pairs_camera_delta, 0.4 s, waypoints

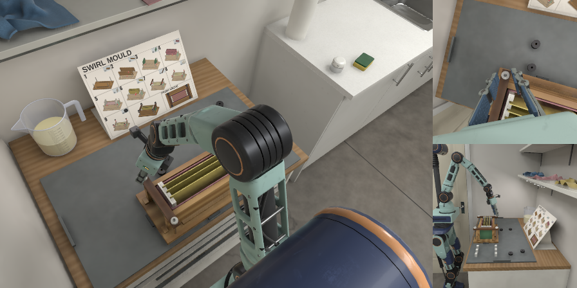R -228 94 1001, -38 43 82, 39 -73 56, 34. Base. Camera 1052, 8 -57 -82

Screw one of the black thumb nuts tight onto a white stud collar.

position x=+15 y=-43 z=+4 rotation rx=-4.0 ry=+8.4 rz=+0.6 grip=+24 | base forward=+0 left=+0 turn_left=+0.0
